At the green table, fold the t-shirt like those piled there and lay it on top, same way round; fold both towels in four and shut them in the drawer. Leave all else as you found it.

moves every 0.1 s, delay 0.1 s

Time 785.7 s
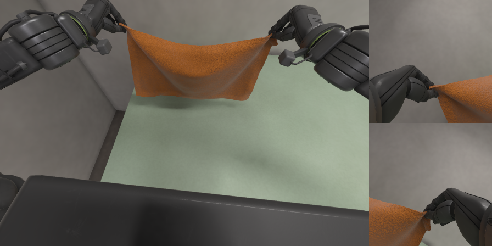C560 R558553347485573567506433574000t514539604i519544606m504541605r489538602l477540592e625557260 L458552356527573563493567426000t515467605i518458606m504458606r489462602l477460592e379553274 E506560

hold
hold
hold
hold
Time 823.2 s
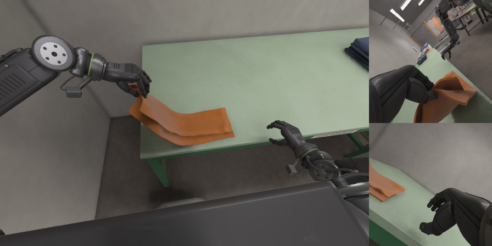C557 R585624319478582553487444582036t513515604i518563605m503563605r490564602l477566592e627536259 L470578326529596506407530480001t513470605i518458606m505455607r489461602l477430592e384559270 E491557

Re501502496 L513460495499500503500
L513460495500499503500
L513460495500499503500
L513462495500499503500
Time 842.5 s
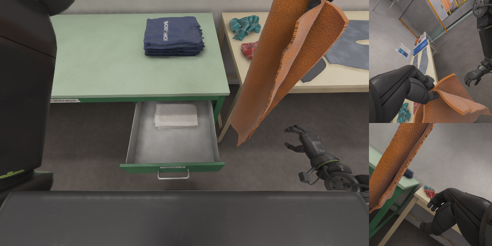C560 R596624306486582555500444583036t513515604i518563605m503563605r490564602l477566592e629535240 L556528323509600503404509474001t513470605i518459605m505455607r489461602l477430592e460506301 E500560

L504524499499502502500
L503526499499502502500
L502529499499502502500
L500531498500502502500
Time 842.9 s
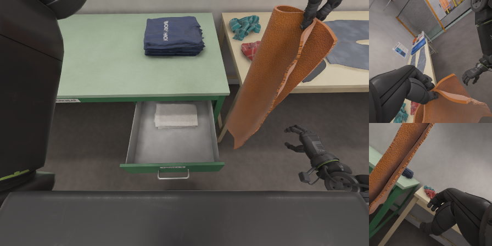C560 R596624306486582555500444583036t513515604i518563605m503563605r490564602l477566592e629535240 L558535324507600502403507475001t513470605i518459605m505455607r489461602l477430592e461507302 E500560

L499533498500503502500
L498536498500503502500
L498539499500503502500
L497542499500503501500
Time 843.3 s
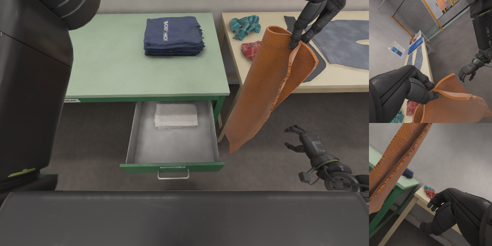C560 R596624306486582555500444583036t513515604i518563605m503563605r490564602l477566592e629535240 L559545324504600501403504478001t513470605i518459605m505455607r489461602l477430592e461512304 E500560

L497543499500503501500
L496543499500503501500
L496542498500504502500
L495540498e499529511
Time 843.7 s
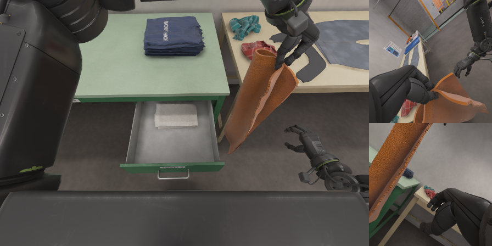C560 R596624306486582555500444583036t513515604i518563605m503563605r490564602l477566592e629535240 L558559324503600501402503481001t513470605i518459605m505455607r489461602l477430592e460518307 E500560

L495536498499504502500e500526509
L495531498e499524508
L494525498500503501500e498520506
L492519498500503501500e494517505
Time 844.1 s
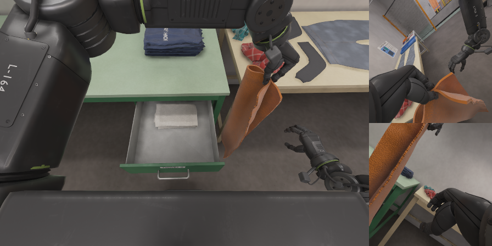C560 R596624306486582555500444583036t513515604i518563605m503563605r490564602l477566592e629535240 L557571323501600500401501485001t513470605i518459605m505455607r489461602l477430592e459526310 E500560

L488515498500503501500
L481512499500503501500
L475510499500503501500
L469508498500503500500
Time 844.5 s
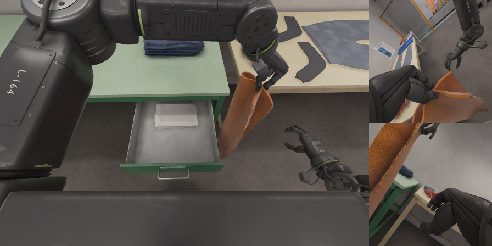C560 R596624306486582555500444583036t513515604i518563605m503563605r490564602l477566592e629535240 L554577323500600500401500488001t513470605i518459605m505455607r489461602l477430592e456530312 E500560

L465507498
L462506498500503500500
L460506498
L460505498500503501500e463503498
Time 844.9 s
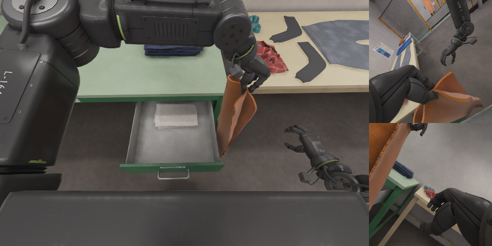C560 R596624306486582555500444583036t513515604i518563605m503563605r490564602l477566592e629535240 L544579323501600500400501491001t513470605i518459605m505455607r489461602l477430592e446532313 E500560

L461505498e465503497
L463505498500502500500e467504496
L465505498e468504495
L466504498
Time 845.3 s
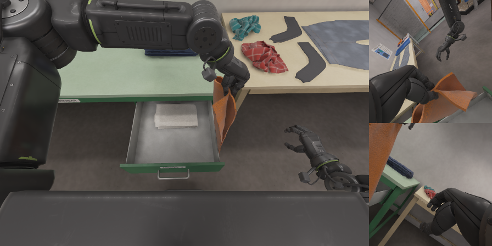C560 R596624306486582555500444583036t513515604i518563605m503563605r490564602l477566592e629536240 L532582323500600501400500493001t513470605i518459605m505455607r489461602l477430592e435534312 E500560

L466504498
L466504498
L466504498
L466503498
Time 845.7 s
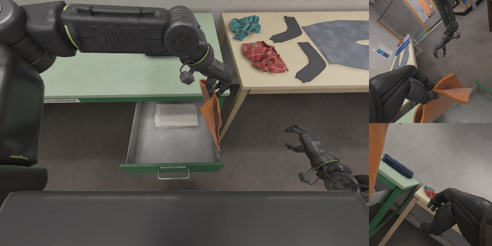C560 R596624306486582555500444583036t513515604i518563605m503563605r490564602l477566592e629536240 L522583322501600501400501494001t513470605i518459605m505455607r489461602l477430592e425535310 E500560

L466503498
L466503498
L466503498e473503487
L465502499
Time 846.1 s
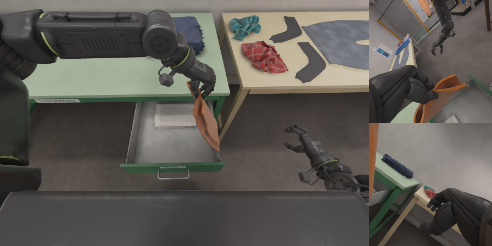C560 R596624306486582555500444583036t513515604i518563605m503563605r490564602l477566592e629536240 L512584322501600500400501494001t513470605i518459605m505455607r489461602l477430592e415537306 E500560

L467501499
L475501498
hold
hold
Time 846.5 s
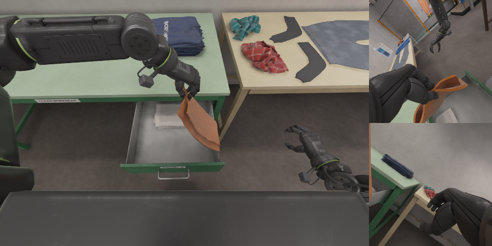C560 R596624306486582555500444583036t513515604i518563605m503563605r490564602l477566592e629536240 L502585322501600500400501494001t513470605i518459605m505455607r489461602l477430592e407538302 E500560

hold
L499499499500500501500
hold
hold
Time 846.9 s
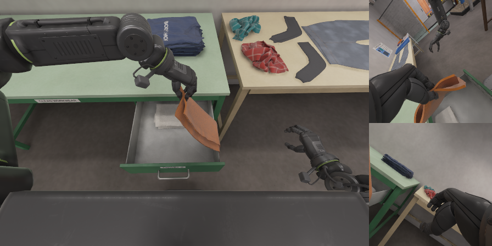C560 R596624306486582555500444583036t513515604i518563605m503563605r490564602l477566592e629536240 L500585322500600500400500494001t513470605i518459605m505455607r489461602l477430592e406539301 E500560

hold
hold
hold
hold
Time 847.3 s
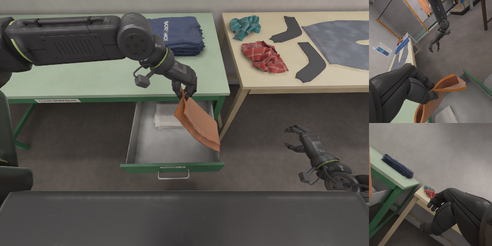C560 R596624306486582555500444583036t513515604i518563605m503563605r490564602l477566592e629536240 L500585322500600500400500494001t513470605i518459605m505455607r489461602l477430592e406538301 E500560

L484509499500500499500
L469519499500500498500
L457527498
L452531498500500498500
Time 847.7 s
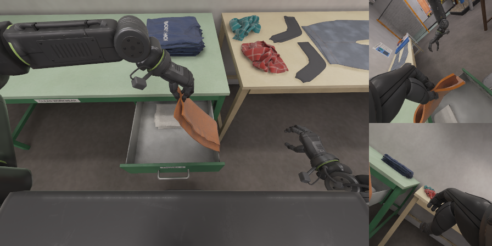C560 R596624306486582555500444583036t513515604i518563605m503563605r490564602l477566592e629536240 L497587322501600500400501494001t513470605i518458605m505455607r489461602l477430592e402540299 E500560

L453533497500500498500e466520470
L455533498500500498500e468517469
L458534498500500498500e474517471
L459535498500500498500e477516472
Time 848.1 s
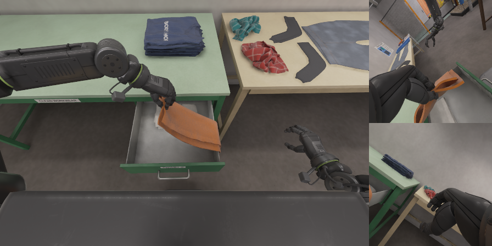C560 R597624306486582555500444583036t513515604i518563605m503563605r490564602l477566592e629536240 L483598322504600500400504494001t513470605i518458605m505455607r489461602l477430592e392547290 E500560

L461538498500500498500
L463541498501500497500
L465544498501500497500
L467546498501500496500
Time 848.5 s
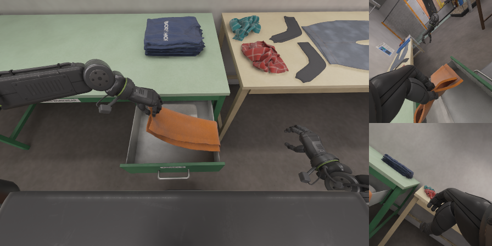C560 R597624306486582555500444583036t513515604i518563605m503563605r490564602l477566592e629536240 L471609321506600500400506494001t513470605i518458605m505455607r489461602l477430592e385552281 E500560

L468546498
L469544498500500497500
L470537499500500496500
L471530498
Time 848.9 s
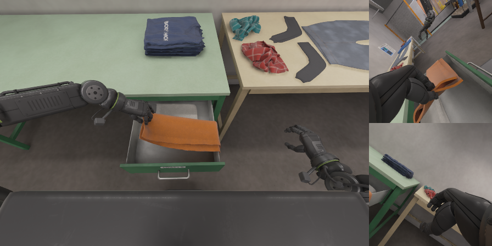C560 R597624306486582555500444583036t513515604i518563605m503563605r490564602l477566592e629535240 L461624321510599501401511494001t513470605i518458605m505455607r489460602l477430592e382558275 E500560

L473521499501500497500
L474514499
L476509499
L476507498
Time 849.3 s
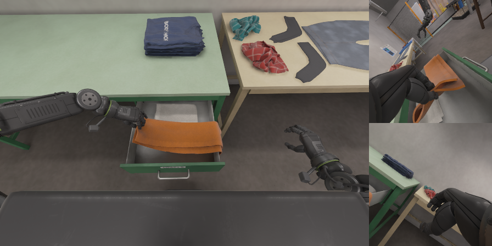C560 R597624306486582555500444583036t513515604i518563605m503563605r490564602l477566592e629536240 L453632321514599501401514494001t513470605i518458605m505455607r489460602l477430592e380562270 E500560

L478505498
L479503499
L485501499
hold
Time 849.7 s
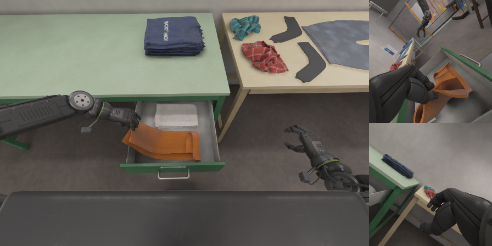C560 R597624306486582555500444583036t513515604i518563605m503563605r490564602l477566592e629536240 L446634321514599501401514494001t513470605i518458605m505455607r489461602l477430592e378562267 E500560

hold
hold
hold
hold
